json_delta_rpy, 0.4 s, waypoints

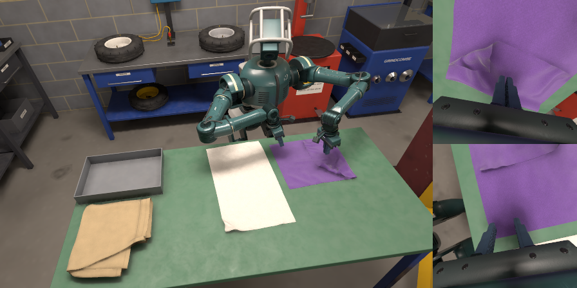R 326 -67 888, 9 32 -94, 97 -24 1, 36. L 476 98 884, 3 13 -99, -100 4 -3, 3. Base. Camera 1147 -696 1823, -69 24 -69, 37 93 -5

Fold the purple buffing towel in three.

{"right": {"position": {"x": -3.9, "y": -16.0, "z": -10.9}, "rotation": {"roll": -6.3, "pitch": 1.7, "yaw": -0.1}}, "left": {"position": {"x": -5.7, "y": 15.7, "z": -22.7}, "rotation": {"roll": -7.0, "pitch": 1.5, "yaw": 2.6}, "grip": 0.00}, "base": {"forward": 0.0, "left": 0.2, "turn_left": 0.0}}
